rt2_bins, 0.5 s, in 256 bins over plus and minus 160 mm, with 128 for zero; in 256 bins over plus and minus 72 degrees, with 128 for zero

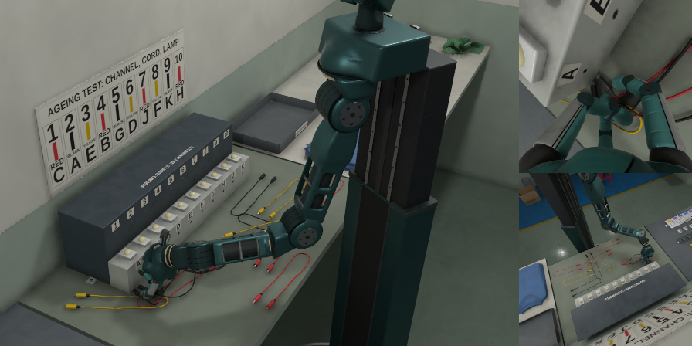R 503 -232 800, 26 -40 -88, -47 74 -48, 30, tips 0 30 107, 18 10 152, -18 10 152. Base. Camera 974 1042 2009, -46 -71 -53, -85 53 3

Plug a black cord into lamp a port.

0 128 128 124 128 128 128 189 128 128 128 132 130 130 125 130 130 128 128 128
